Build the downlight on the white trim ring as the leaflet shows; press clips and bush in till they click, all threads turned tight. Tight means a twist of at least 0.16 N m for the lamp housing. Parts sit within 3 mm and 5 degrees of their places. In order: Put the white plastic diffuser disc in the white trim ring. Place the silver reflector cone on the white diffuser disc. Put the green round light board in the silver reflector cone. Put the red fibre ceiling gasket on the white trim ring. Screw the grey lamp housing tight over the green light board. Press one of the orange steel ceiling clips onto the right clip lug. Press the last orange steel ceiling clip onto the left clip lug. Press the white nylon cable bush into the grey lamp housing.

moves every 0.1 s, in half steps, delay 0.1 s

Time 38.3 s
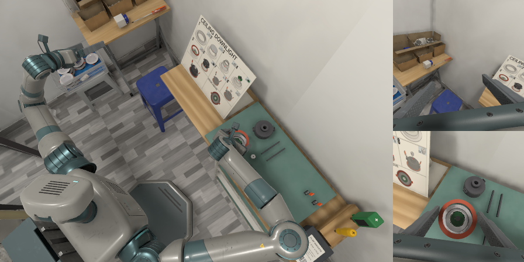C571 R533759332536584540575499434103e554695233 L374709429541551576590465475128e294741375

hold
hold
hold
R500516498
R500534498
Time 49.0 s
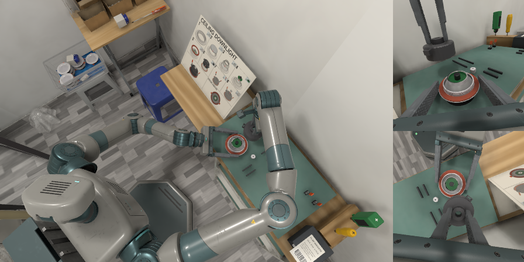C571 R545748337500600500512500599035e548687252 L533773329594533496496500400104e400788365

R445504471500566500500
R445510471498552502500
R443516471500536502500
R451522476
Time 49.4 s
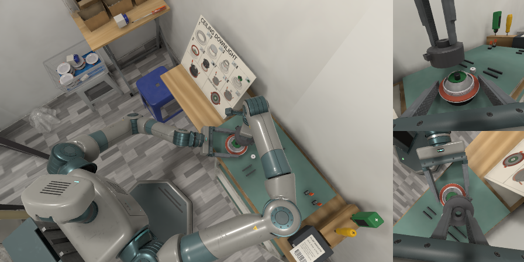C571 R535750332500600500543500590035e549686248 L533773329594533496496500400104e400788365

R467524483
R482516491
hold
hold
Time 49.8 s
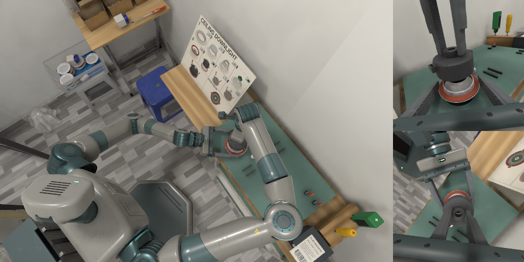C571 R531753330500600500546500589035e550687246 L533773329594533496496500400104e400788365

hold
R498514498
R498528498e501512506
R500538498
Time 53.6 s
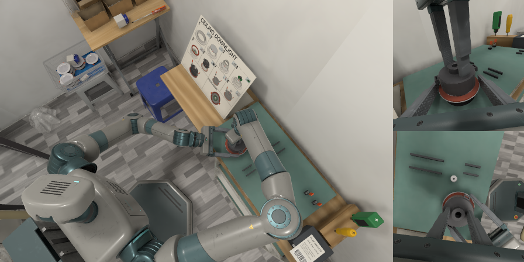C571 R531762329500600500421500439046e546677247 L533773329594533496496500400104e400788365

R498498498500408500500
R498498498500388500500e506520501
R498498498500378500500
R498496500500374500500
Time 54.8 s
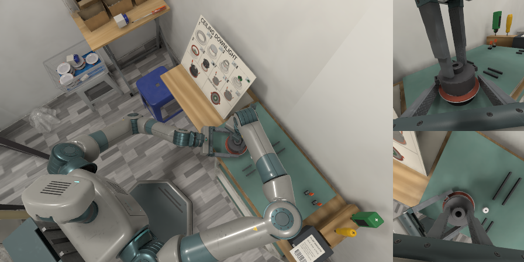C571 R531762329499600500589500455046e549687247 L533773329594533496496500400104e400788365

R498498498500374500500
R498496498500374500500
R498498498500372500500
R498498498500372500500
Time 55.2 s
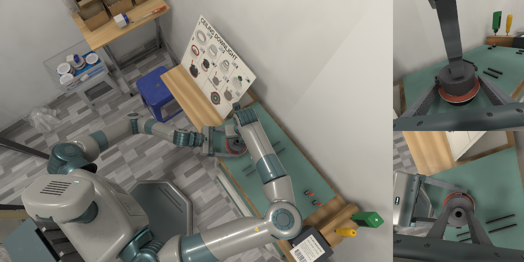C571 R531762329500600500593501537046e550690247 L533773329594533496496500400104e400788365

R498498498500372500500e501514506
R498498498500374500500
R498498500500372500500
R498498500502372500500
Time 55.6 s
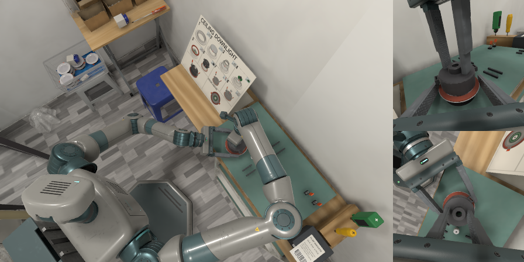C571 R531762329500600500542500591046e551692247 L533773329594533496496500400104e400788365

R498498500500372500500e501512504
R498498498500374500500
R496498499500374500500
R496498501500372500500
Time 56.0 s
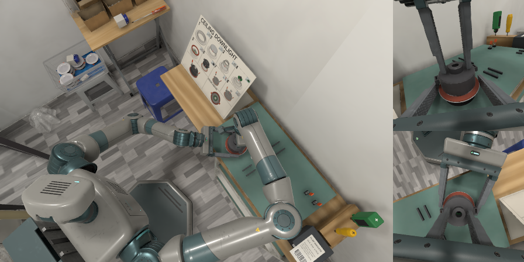C571 R532762329500600500477500597046e551694246 L533773329594533496496500400104e400788365

R498498498500372500500
R498496500500374498500e501510504
R498498498502386498500
R496498501502402500500
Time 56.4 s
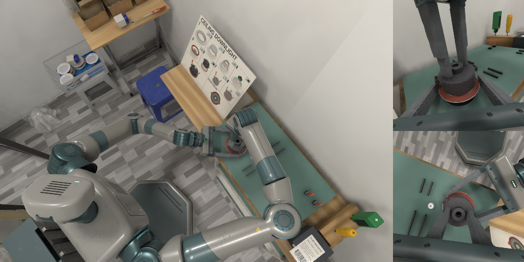C571 R532762329500600500417500555046e551696247 L533773329594533496496500400104e400788365

R498498498500436500500
hold
hold
R496498501500498500482
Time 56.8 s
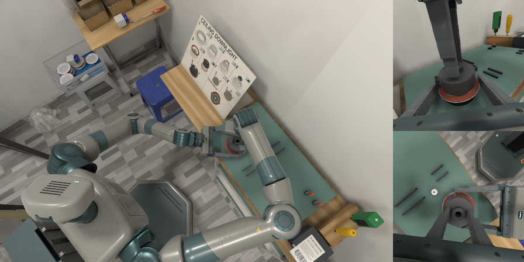C571 R532762329500600500403500522046e551697246 L533773329594533496496500400104e400788365

hold
hold
R498498498
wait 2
R498498498500530500500
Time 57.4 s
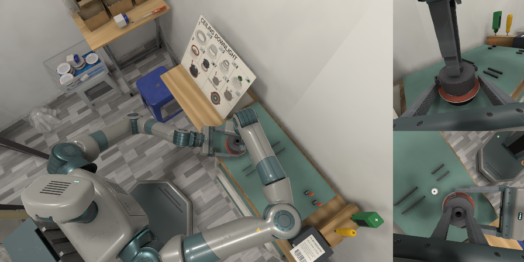C571 R532762329500600500402500522035e551697246 L533773329594533496496500400104e400788365

R498498500500560500500
R498498500500594500500e497490505
R498498500500612500500
R496498499500622500500
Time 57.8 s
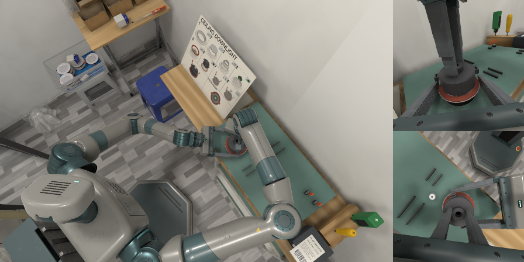C571 R532762329500600500422500563035e551695246 L533773329594533496496500400104e400788365

R498498498500626500500
R498498498500626500500e497488505
R498498498500626500500
R498498498500626500500
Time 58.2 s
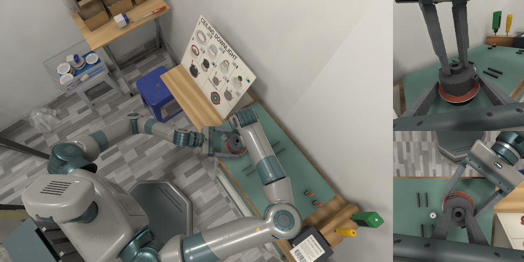C571 R532762329500600500486500599035e551693246 L533773329594533496496500400104e401788365

R498498498500628500500
R498498498500628500500
R498498498500628500500e497488505
R498498498500626500500
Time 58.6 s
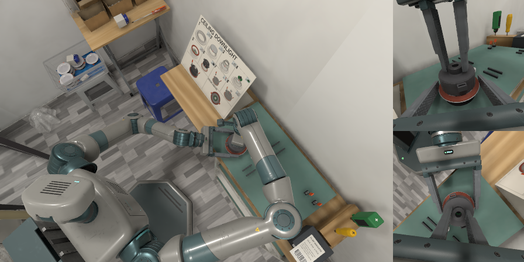C571 R531762329500600500558500582035e551692246 L533773329594533496495500400104e400788365

R498498498500626500500
R498498498500626500500e495486507
R498498498500628500500
R498498498500628500500
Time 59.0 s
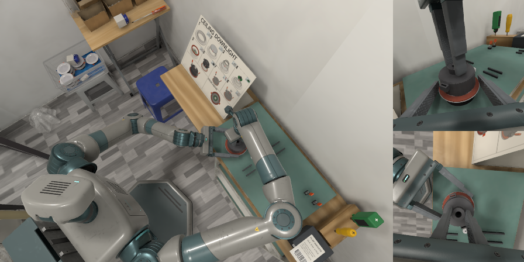C571 R532762329500600500595500530035e550689247 L533773329594533496495500400104e400788365

R498498498500628500500e495484505
R498498498500626500500
R496498499500626500500
R496498499500626500500
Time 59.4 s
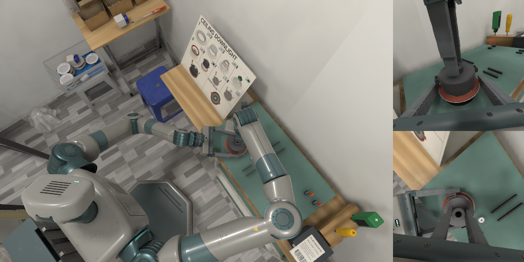C571 R532762329500600500590500456035e549686247 L533773329594533496495500400104e400788365

R496498499500628500500e494484503
R496498499500628500500
R496498499500628500500
R496498499500626500500
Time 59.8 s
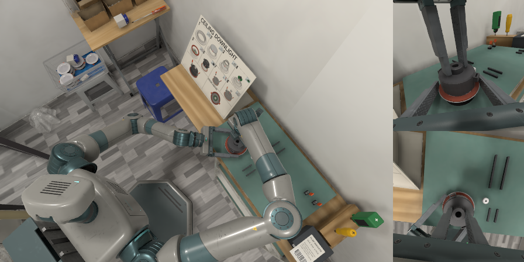C571 R532762329500600500526500403035e548683247 L533773329594532496495500400104e400788365

R496498499500626500500e493480505
R496498499500626500500
R496498499500624500500
R496498499500614500500
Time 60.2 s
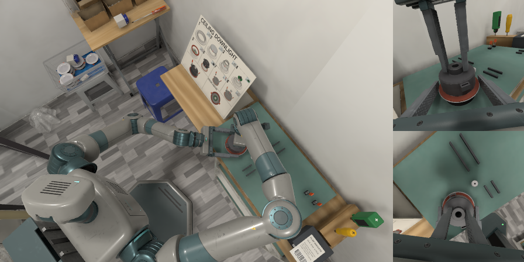C571 R531762329500600500453500411035e547679247 L533773329595532496495500400104e400788365

R498498500500598500511
R498498498500564500500
R498498498500532500500
hold
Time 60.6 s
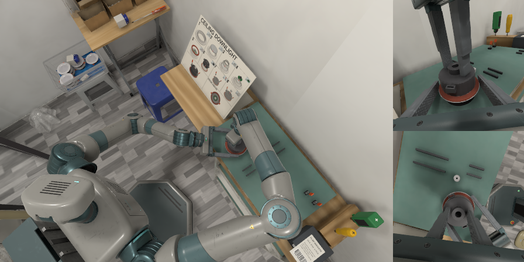C571 R531762329500600500420500440046e546677247 L533773329594533496496500400104e400788365

R498498500500498500500
R498498500500472500500e500504502
R498498500500440500500
R498498498500408500500
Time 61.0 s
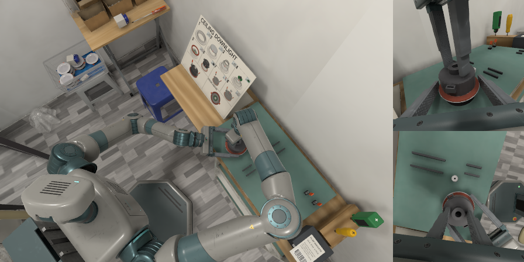C571 R531762329500600500428500430046e546677247 L533773329594533496496500400104e400788365

R498498498500388500500
R498498498500378500500
R498498500502374500500e506522501
R498498498500374500500
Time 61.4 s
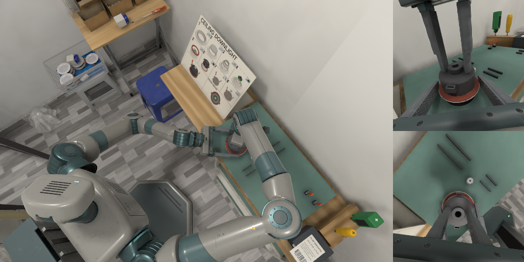C571 R531762329500600500480500402046e548681247 L533773329594533496496500400104e400788365

R498498498500374500500
R498498498500374500500
R498498500500374500500
R498498500500372500500e505520503
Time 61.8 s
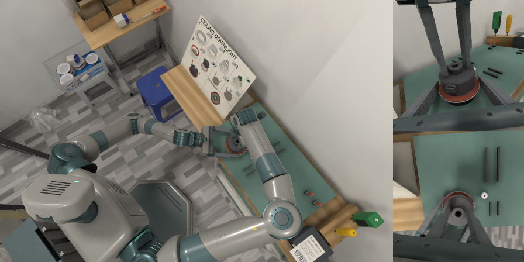C571 R532762329500600500552500415046e549685247 L533773329594533496496500400104e400788365

R498498500502372500500
R498498498502372500500
R496498499500374500500
R498498498500374500500e501516508
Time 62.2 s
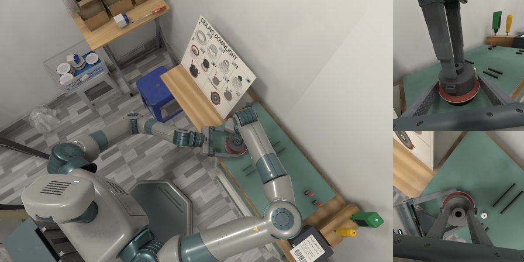C571 R531762329500600500597500474046e550688246 L533773329594533496496500400104e400788365

R498498500500374500500
R498498500500374500500
R498498498500374500500
R498498498500372500500
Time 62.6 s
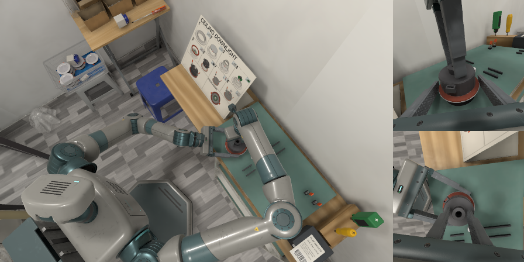C571 R531762329500600500584500555046e550690247 L533773329594533496496500400104e400788365

R498498498500372500500e502516502
R498498498500372500500
R498498500500374500500
R498498498500374500500
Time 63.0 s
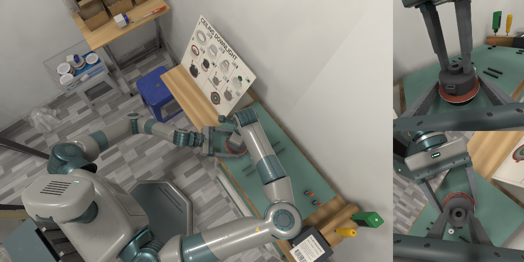C571 R532762329500600500523500597046e551693247 L533773329594533496496500400104e400788365

R498498500500374500500e501510504
R498498498500372500500
R496498499500372500500
R496498499500372500500
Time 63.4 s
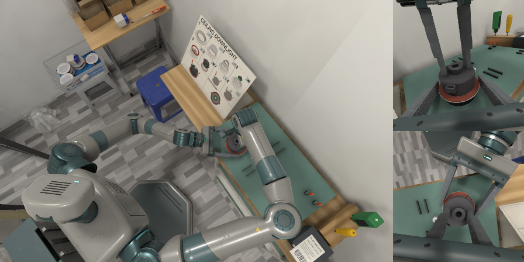C571 R532762329500600500459500591046e551695247 L533773329594533496496500400104e400788365

R498498500502376500500
R498498500502386500500e500508502
R498498500500402498500
R496498501500436498500
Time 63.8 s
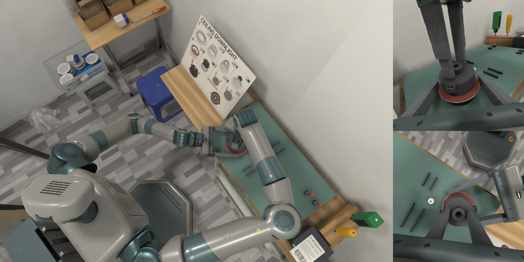C571 R532762329500600500409499542046e551696246 L533773329594533496496500400104e400788365

hold
R498498498500490500500
R498498498500498500482
hold
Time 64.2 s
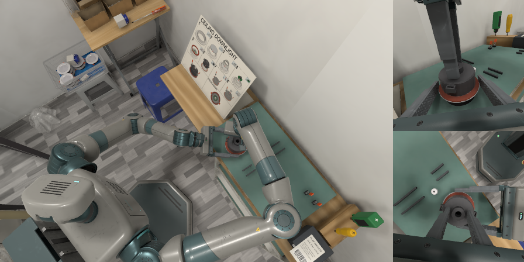C571 R531762329500600500402500522046e551697247 L533773329594533496496500400104e400788365

hold
hold
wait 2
R498498498500530500500
R498498498500560500500
